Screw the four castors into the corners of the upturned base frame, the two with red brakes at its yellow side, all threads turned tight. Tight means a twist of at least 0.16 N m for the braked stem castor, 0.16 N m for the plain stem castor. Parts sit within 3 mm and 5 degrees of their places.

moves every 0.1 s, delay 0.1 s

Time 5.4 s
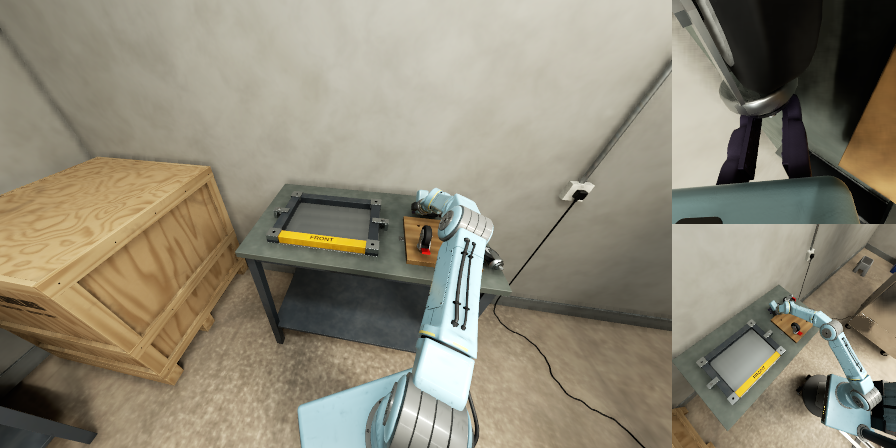C539 R591660465490574567490566426019e580595356

hold
hold
R500500500500500500481
hold
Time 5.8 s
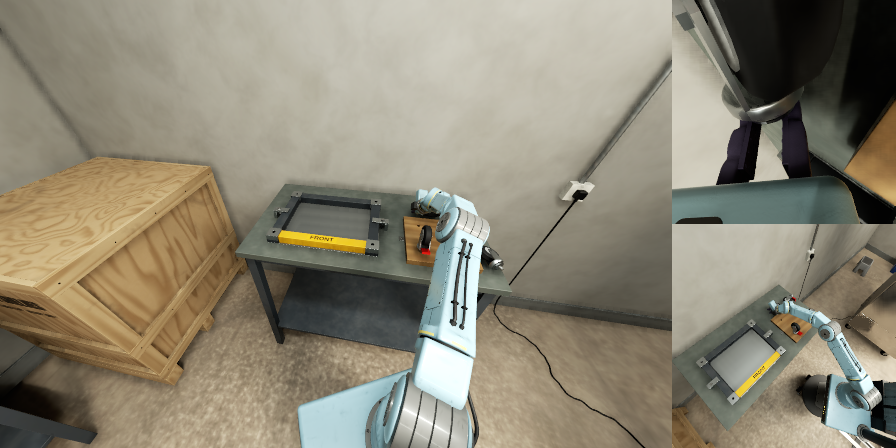C540 R591660466490573567490566426019e579597356

hold
hold
hold
hold
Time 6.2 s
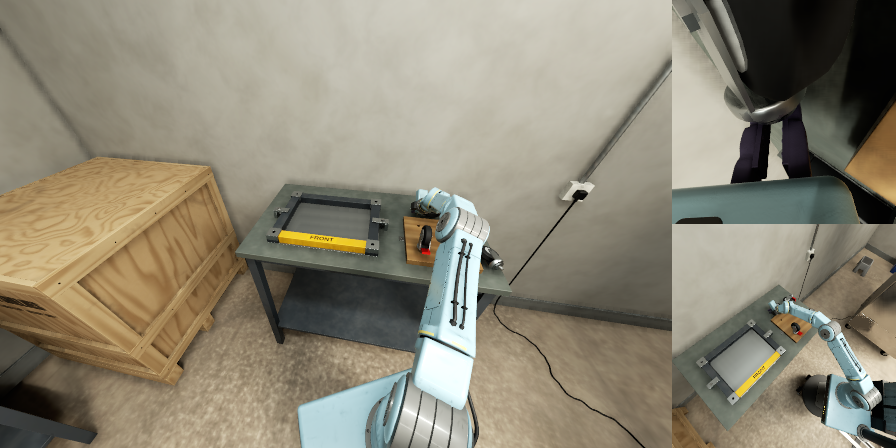C540 R591660466490573567490566426011e579596356

R500489500
R500477499
R500467491
R499466481
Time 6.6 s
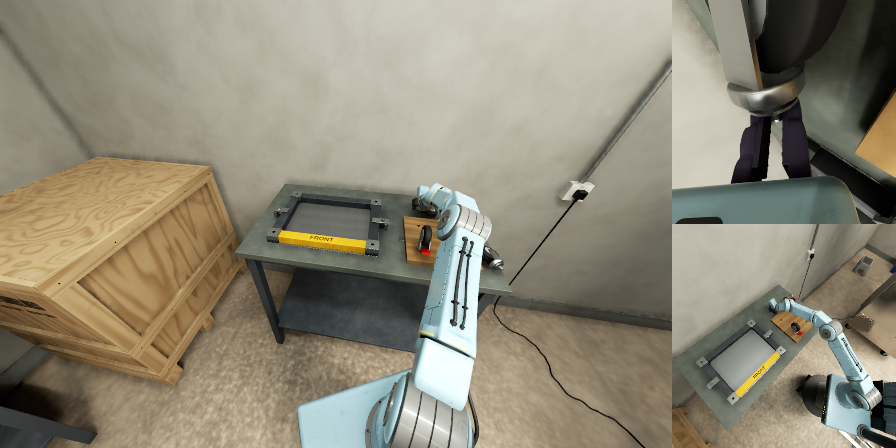C540 R591654465489573567490566426011e579594356

R500471470500501499500
R498482462500501499500
R498493457500501500500
R499500456501501500500
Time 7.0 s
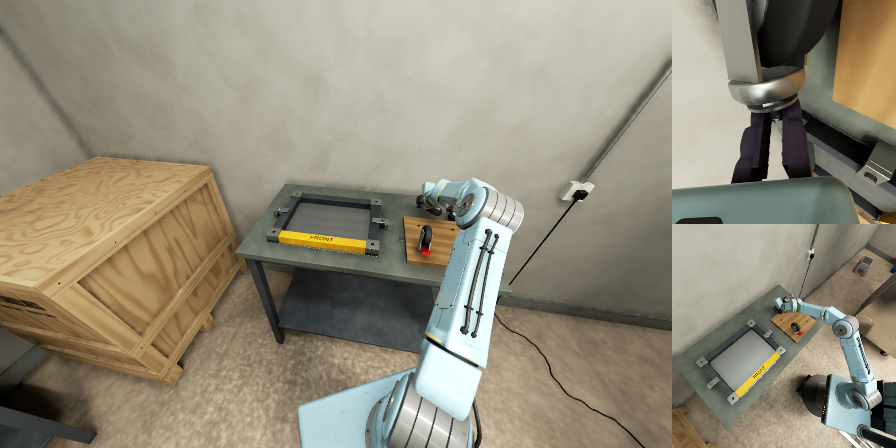C540 R590644451491573567489567426011e581576345

R499514467
R500525483
R500528495
R501521498
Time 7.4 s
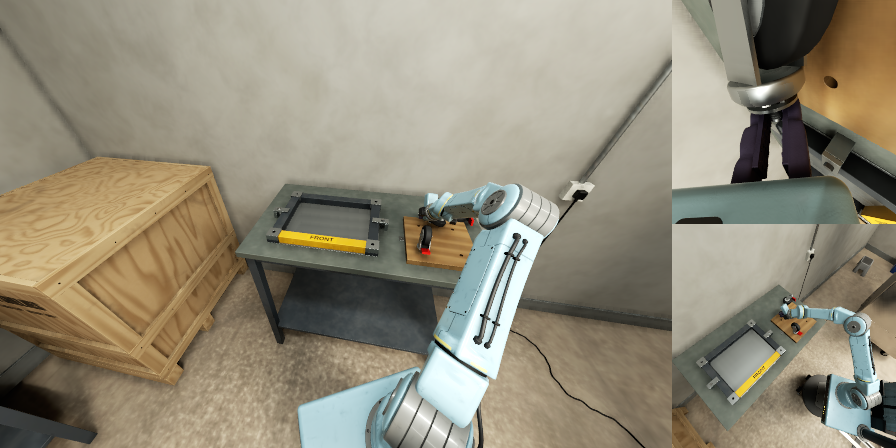C540 R590651440491573568489567427011e587569336

R500513499
hold
hold
hold
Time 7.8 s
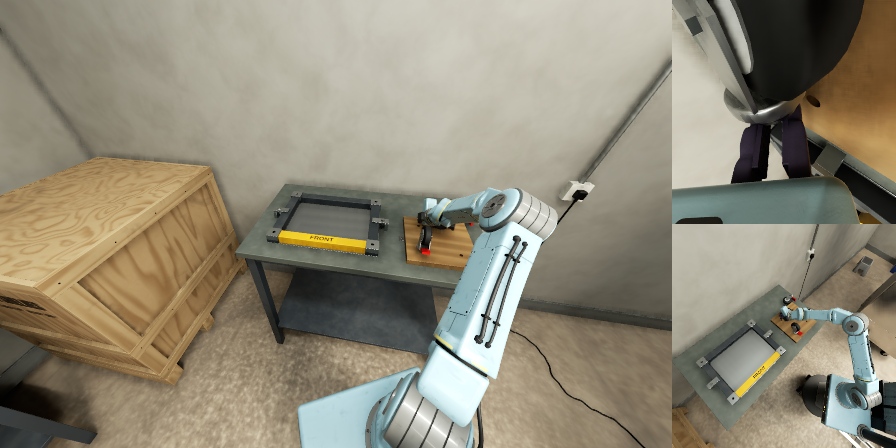C539 R590655440491573568489567427011e589572338

R500501500500500501510
R500500500500500500508
R500501499
R499499497
R501491489
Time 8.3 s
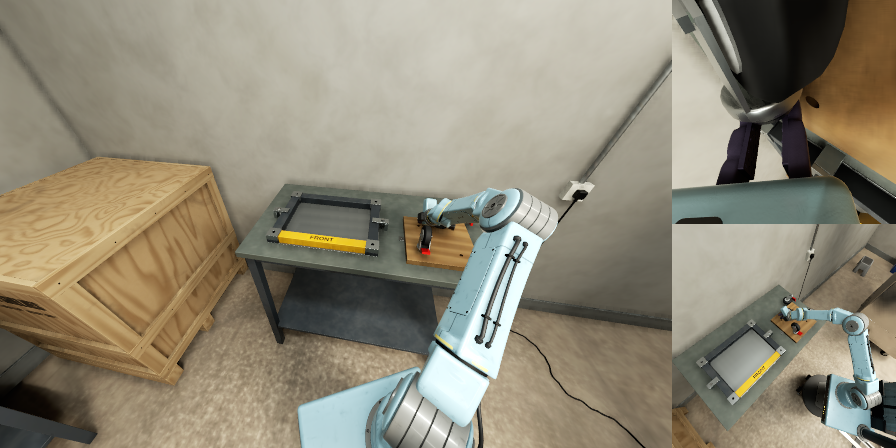C540 R590655439491573568489567427019e590572337

R502480482
R503475477
R502477479
R502486487
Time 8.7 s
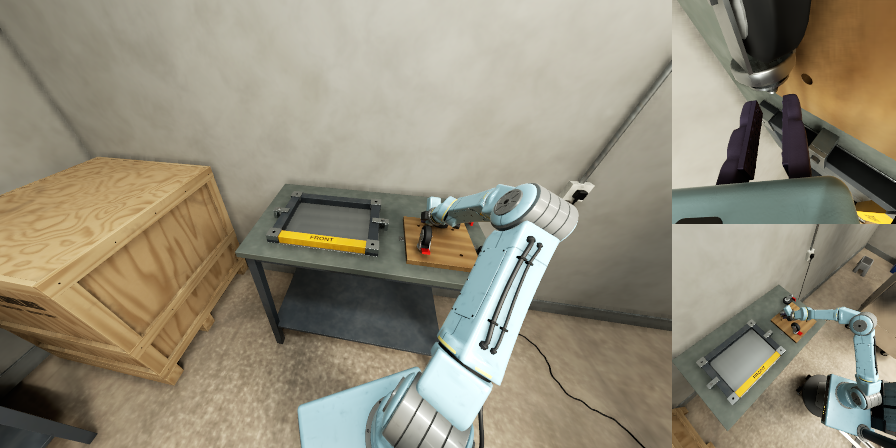C540 R591648432491572568489568427019e590565331

hold
hold
hold
R507494495493503504540e486492504
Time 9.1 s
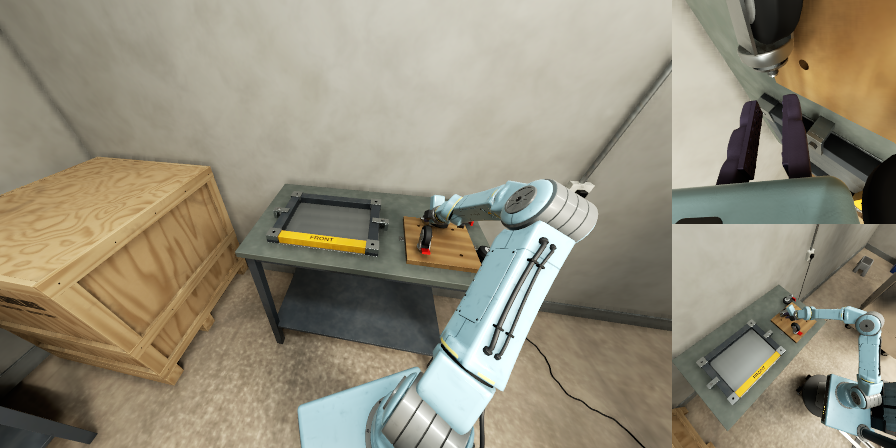C540 R591645429491573568489567427019e590562327

R513489491485507509540e475487507
R515485490481511511540
R516488490478513511538
R517489491477513510500
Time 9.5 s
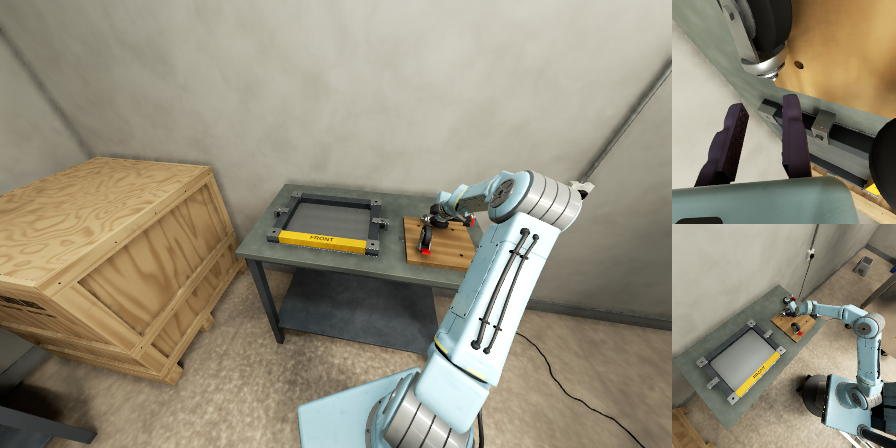C539 R596641426489583555475551418038e582558330

R517491491478513508500
R516500494483511506500
R511507498489507503500
R506508500
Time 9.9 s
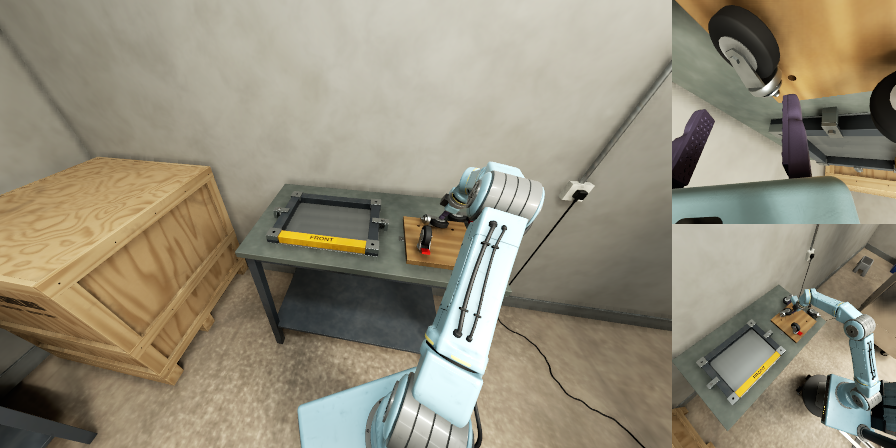C539 R603637423487594531454521414063e578563338

R502503500
R501500499500500500500
hold
R500502500
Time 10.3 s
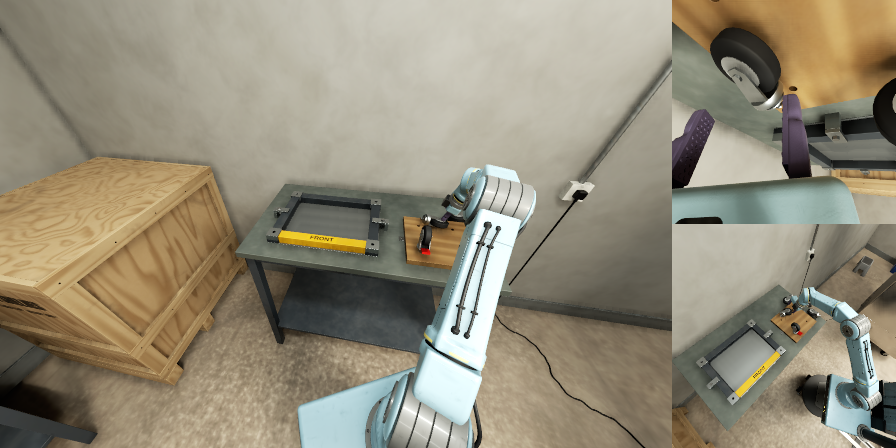C539 R605639422487595527452517414063e578565340

R499510502
R498519505500501500500
R497525507
R497525506
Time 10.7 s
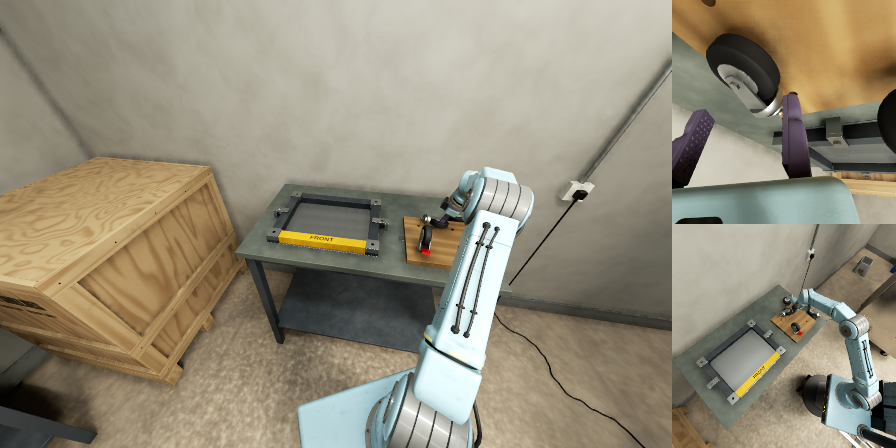C540 R605643423487596527451517414063e578567341

R498521505
R498516504
R500508504
R501502503
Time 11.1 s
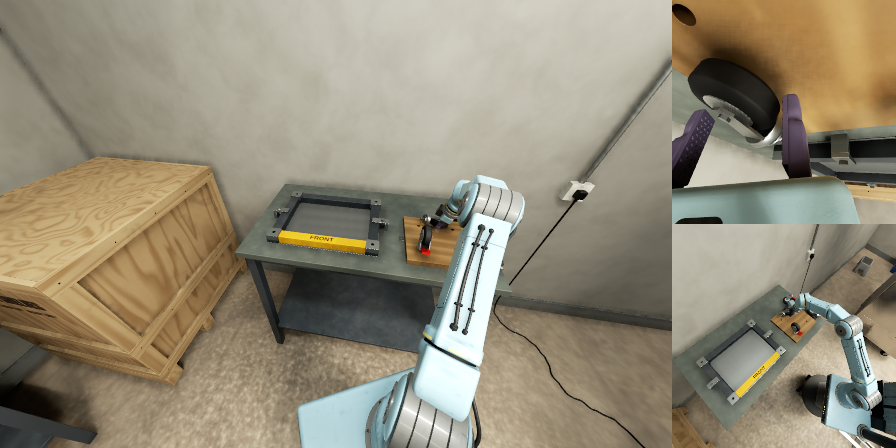C540 R604653426487596527451517415063e579572344

hold
hold
R500500500500500501460
R500500500500500501460
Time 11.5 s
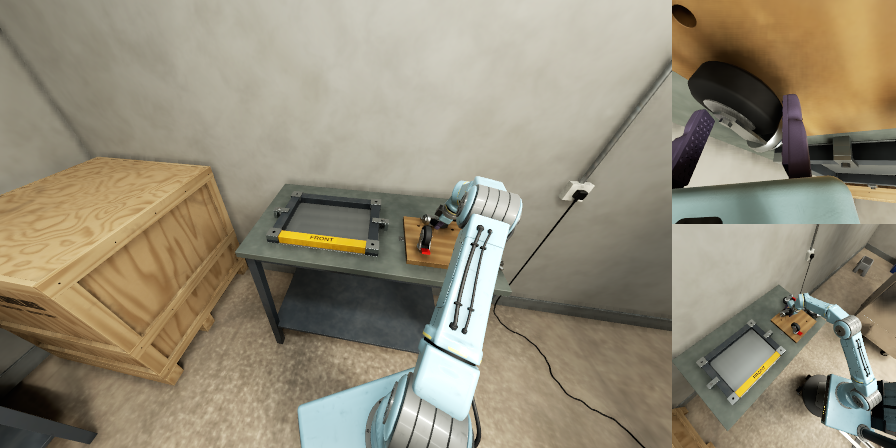C540 R604653426487596527451517415063e579573345

R500500500500500500460
R499500500500500500460
R499501500499500500490
R499501500499500500490
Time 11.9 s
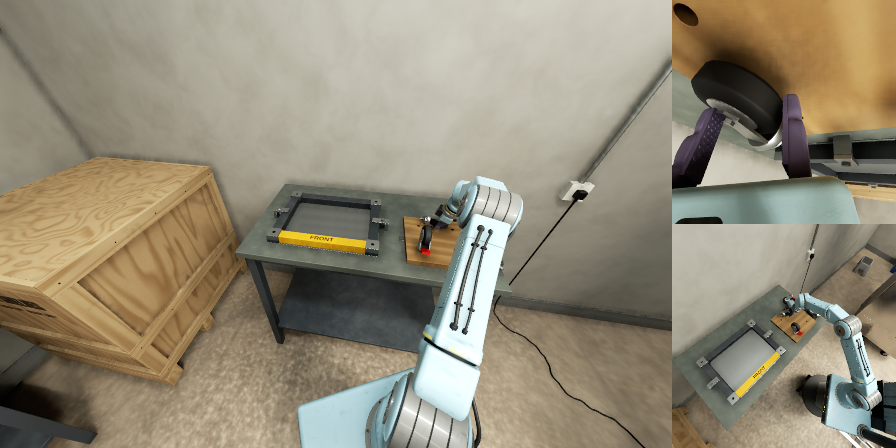C539 R604653427487595527451517415054e580573345

R499501500500500500490
hold
R500501500499500501500
hold
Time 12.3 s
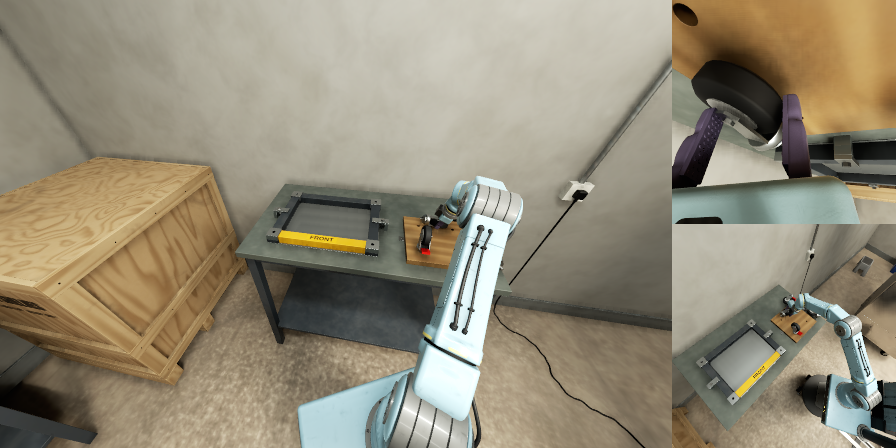C539 R604653427487595527451518415054e579573344

hold
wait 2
R497490500500499500500
R493477500501498500500
R483466500504496499500
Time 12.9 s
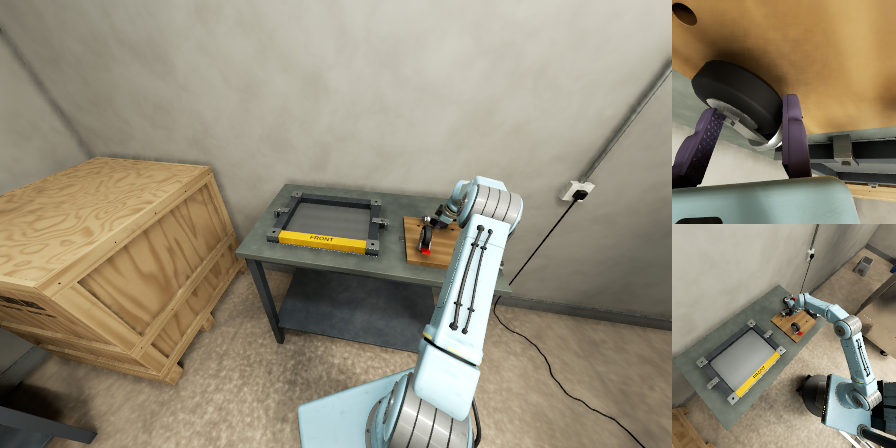C540 R603652426486595526451517415054e579573344

R472465498507494498500
R459467498510491496500
R451472497512489495500
R445479498513488495500
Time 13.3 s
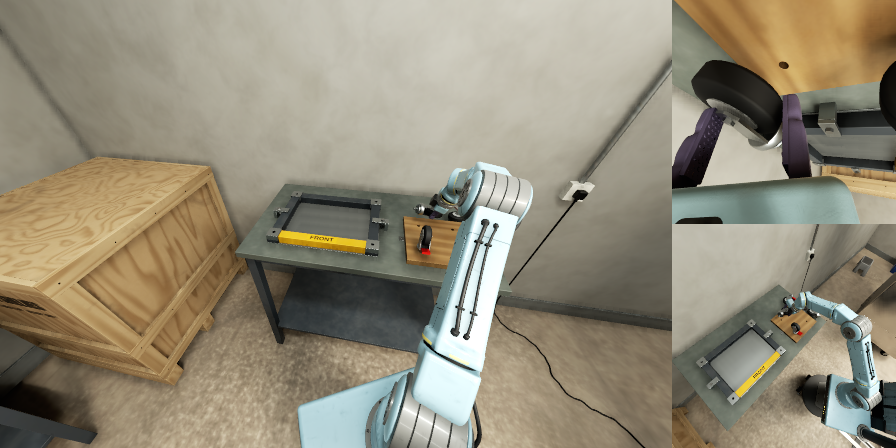C540 R592638426487593534460526412054e573560338

R443485497514487494500
R442491497514487493500
R442494497514487492500
R442496498515487491500
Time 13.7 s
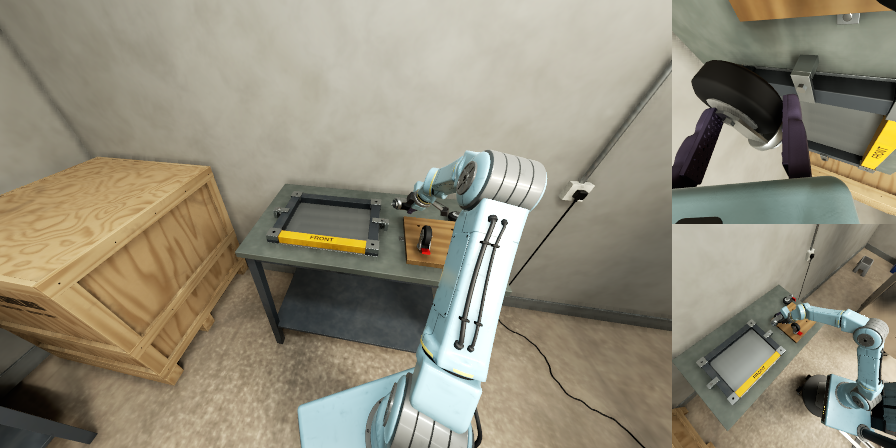C539 R568631425487586549480547414054e565548329

R442497497516487490500
R442497497517487489500
R442497497517487488500
R441498497517488486500
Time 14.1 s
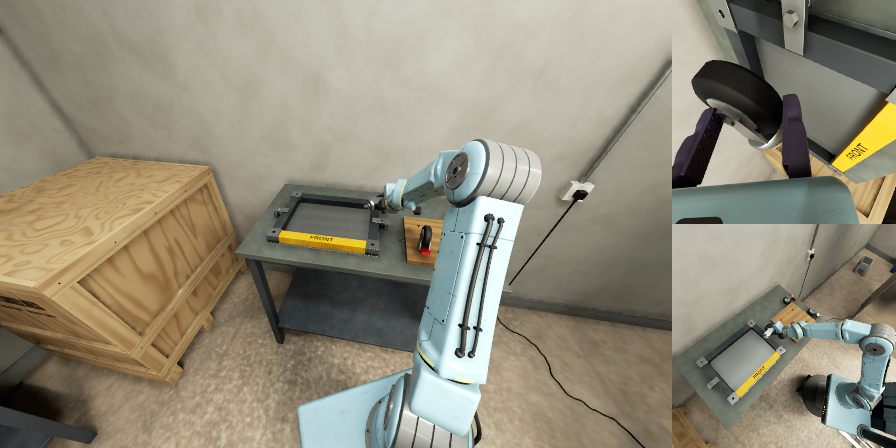C540 R542630423487574566505567426054e556543325

R442498498517489486500e456496503
R443497497516490486500e458500503
R445498497516491485500e457502503
R443497497516491484500e453505503
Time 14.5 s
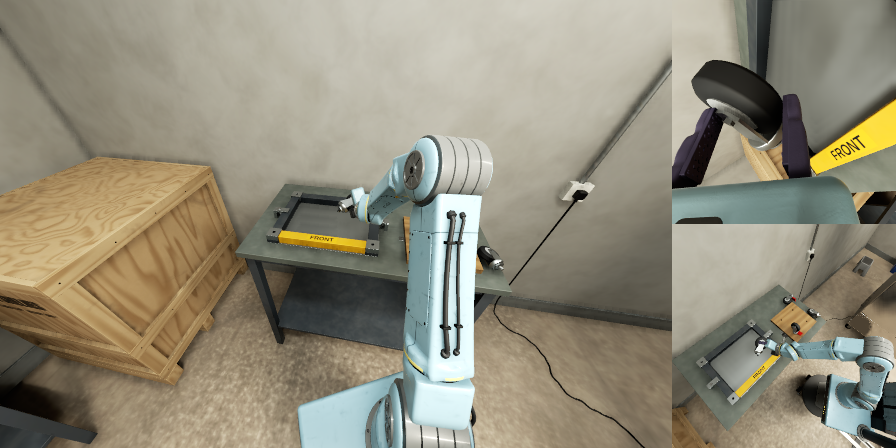C540 R517630422488559580531579447054e538542326

R442497496516492483500e452507503
R442497496517493483500e451510502
R442497496516494483500e452513502
R442498496515496483500e453516500
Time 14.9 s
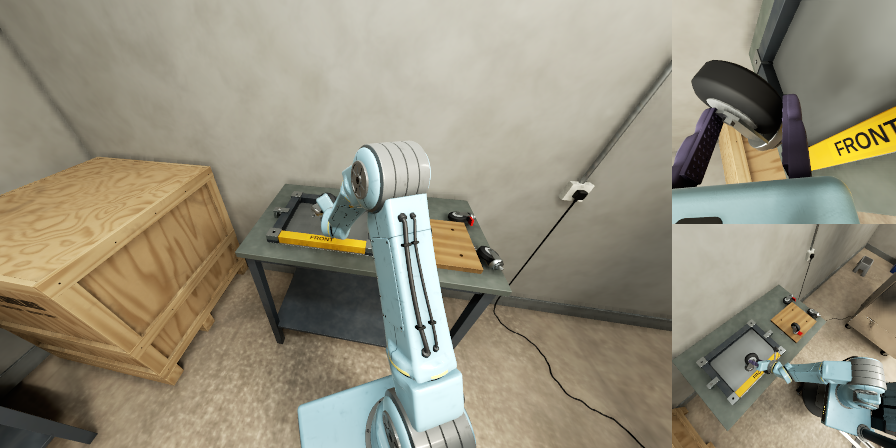C539 R492628421490540591556578472054e517545327

R441497495515497484500e453518499
R442498495514497484500e454520497
R442497495513498485500e456521496
R442498495512498486500
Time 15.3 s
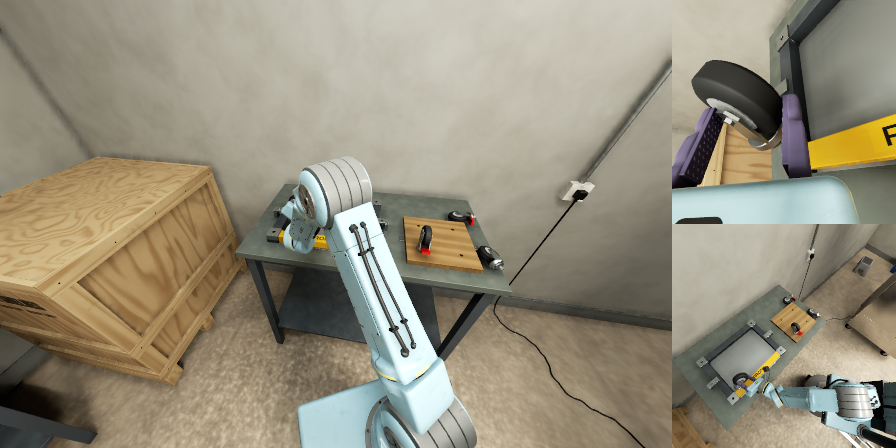C540 R467627419492522597576565491054e497552327

R442498495512499487500
R446499495510500488500
R451501495508500490500
R469506497506500494500
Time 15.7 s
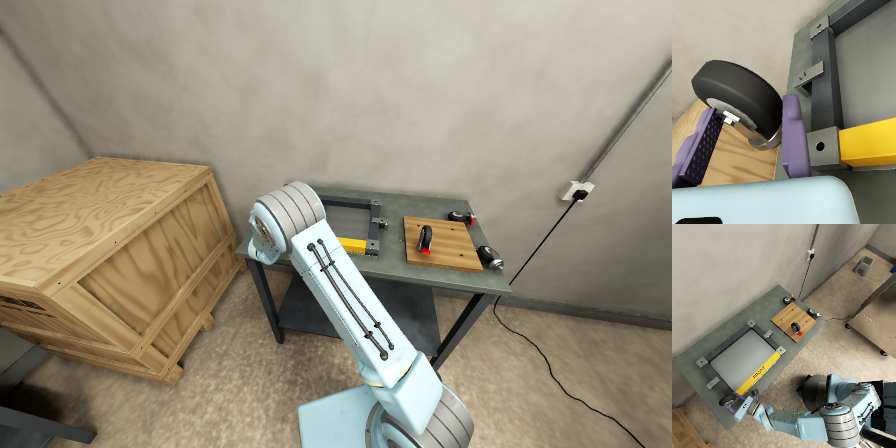C540 R442627417494507600587548502054e479563324

R488510500504500497500
R498508501
hold
R501499500500500500500
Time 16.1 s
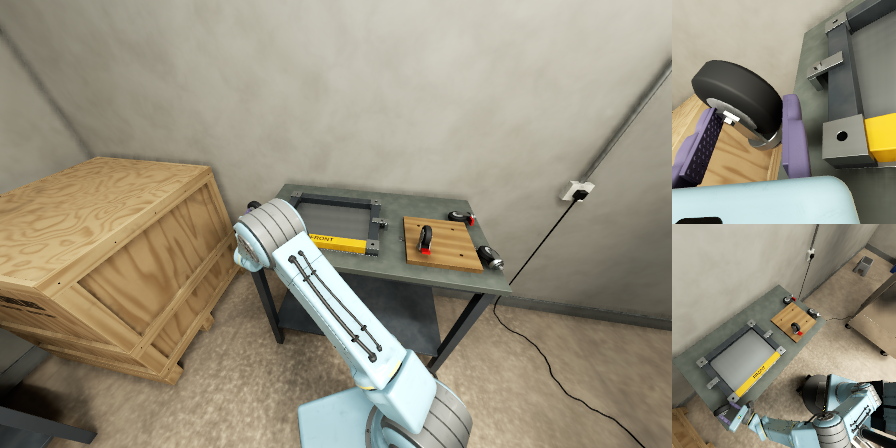C540 R434630416495501600590542504054e472570323

R501499500
hold
R501500500
R510503500e506498505
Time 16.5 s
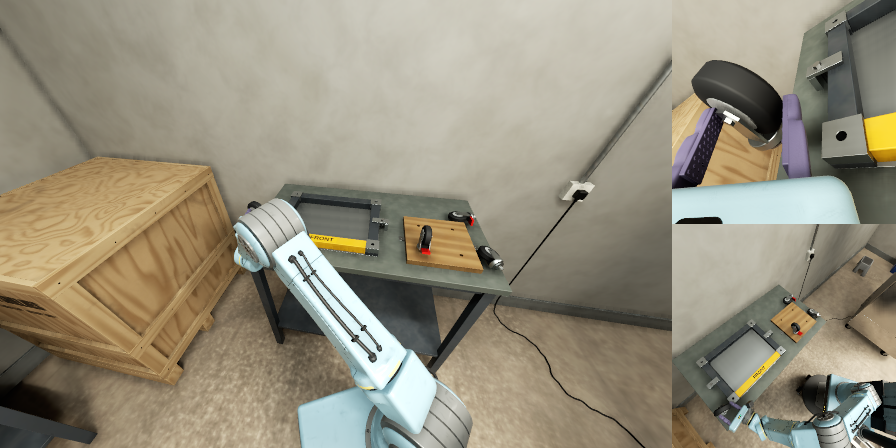C540 R434630416495501600591542504054e472569323

R521507501
R528511503501500500500
R528512502501500499500
R522512501
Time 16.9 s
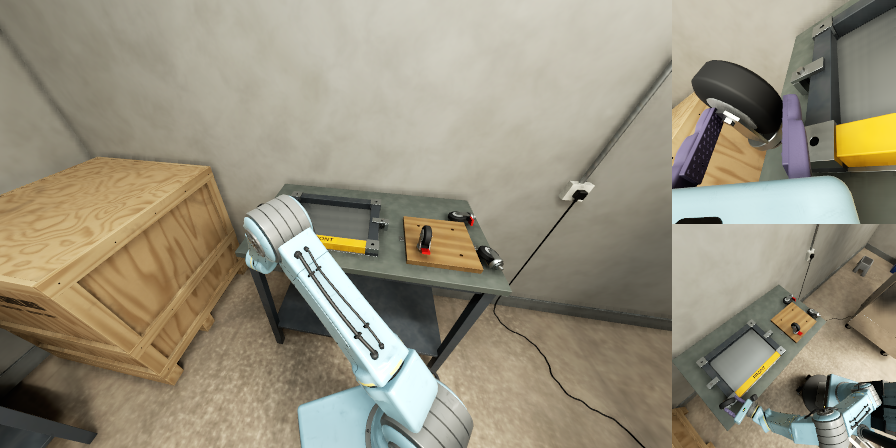C540 R443634417494501600591542505054e474569326

R514510501500500500500
R506508501
R503504500
R501501500
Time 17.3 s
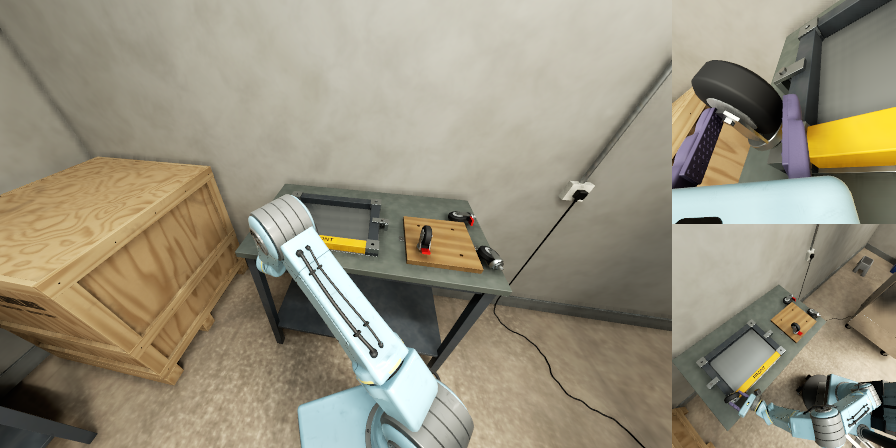C540 R448638417494501600591541505054e475570328

R500502500
R500503500
R500503500
R500504500
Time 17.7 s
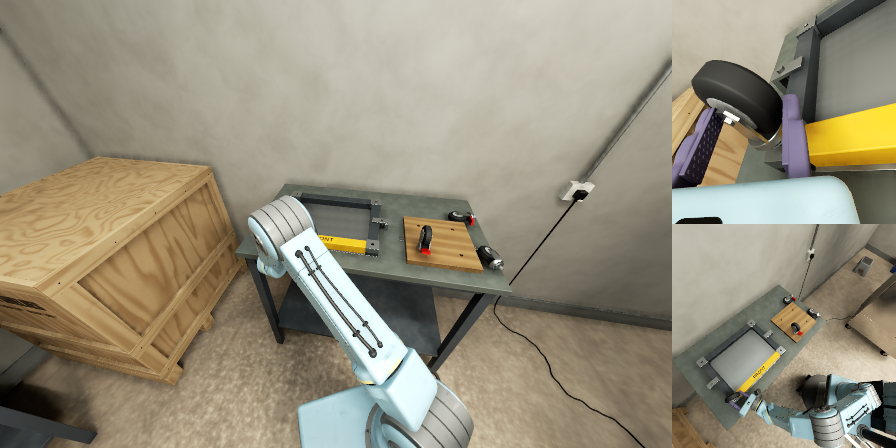C540 R448639417494501600591541505054e475571328

R500505500
R500505500
R500504500
hold
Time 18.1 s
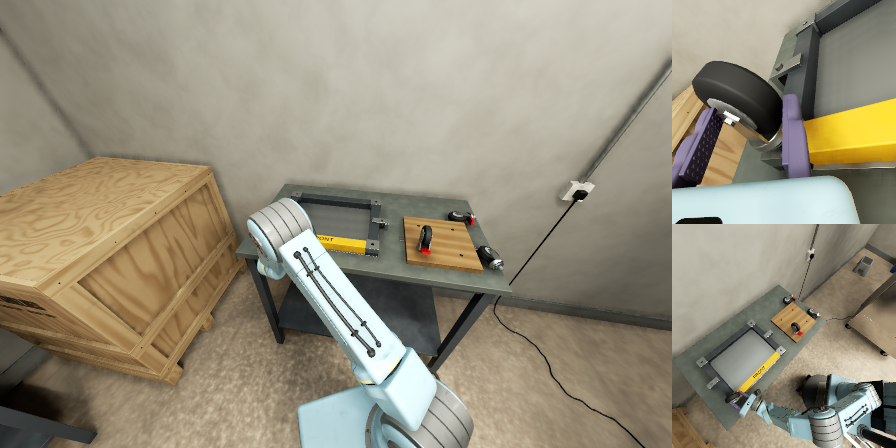C539 R448640418494500600591541505054e474572329

hold
R500502500499500500511
R500501499500500500500
R501500499
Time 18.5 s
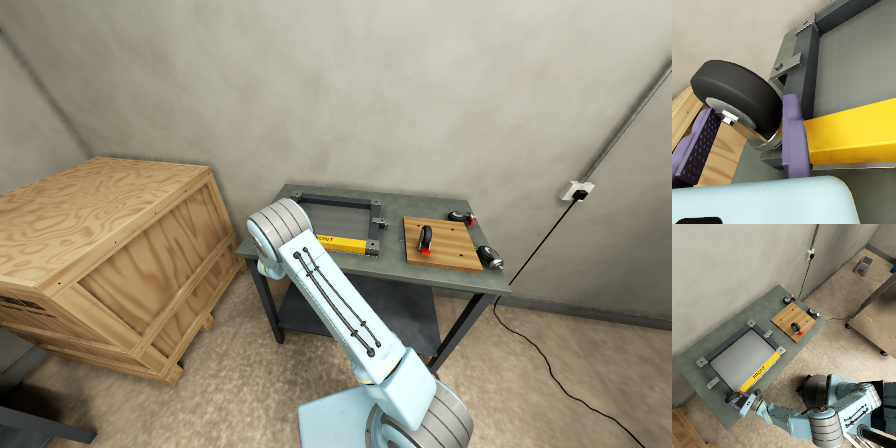C540 R448641417494500600591541505062e474573329

R503500497500499500500
R505499490500495498500
R507497484500490495500e511486499
R508496488501483493500e519484504
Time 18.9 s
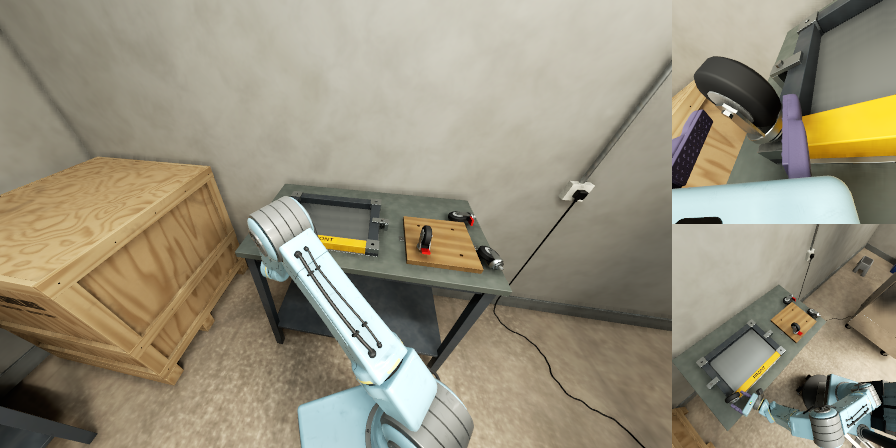C540 R450641414489500599592539510065e475571328

R509495495502477491500e525486510
R508496499502474489500e527489513
R508496499503473489471
R509496500504473490500
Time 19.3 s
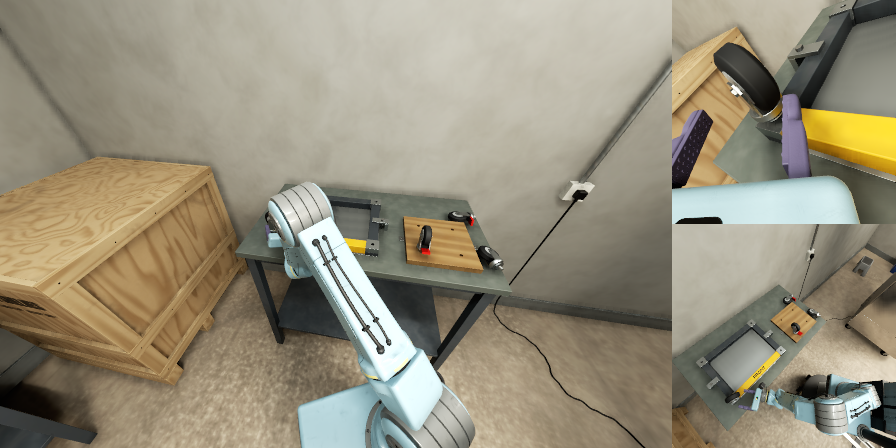C539 R453639412457502590587525541065e484565332

R508496501506472491500
R509496501507473491500
R510496501507473492500
R510495502507475493500
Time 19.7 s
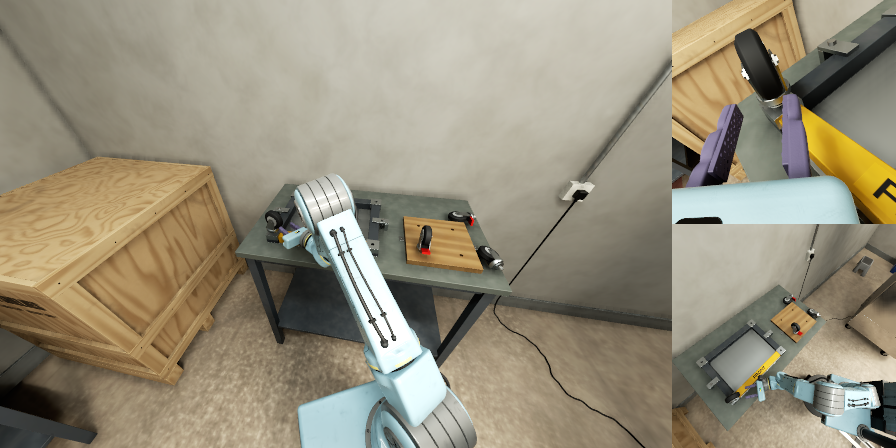C540 R457637411425503566566510574036e494564338

R509496505506479495500
R506497504504487497500
hold
hold
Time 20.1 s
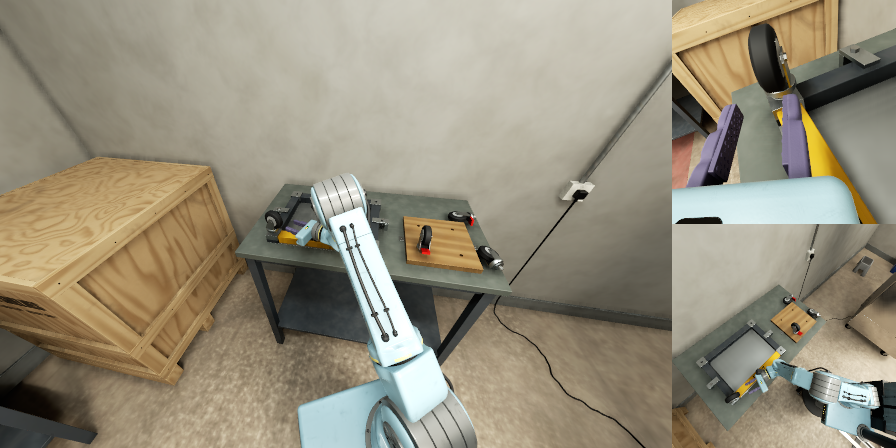C540 R460636413411504546546500589036e501567343

hold
R491501504
R481502509500500499500
R475503511
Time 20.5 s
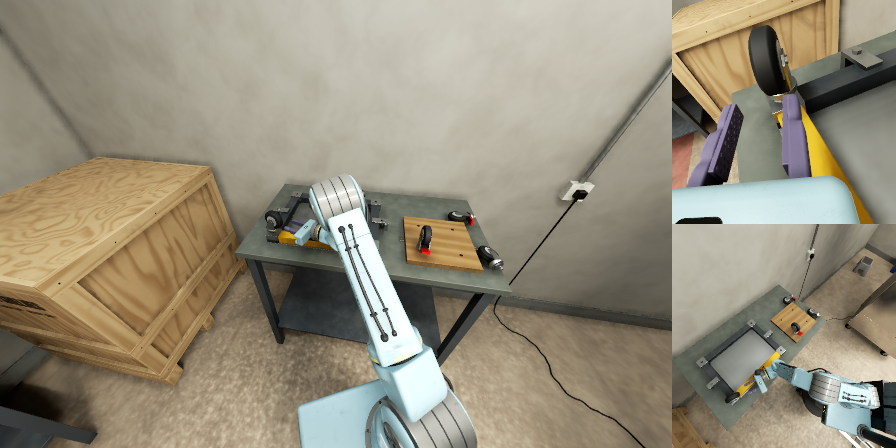C539 R457636414411504546546500589036e500567344

R477502511
R482501509
R486501507
R492500503
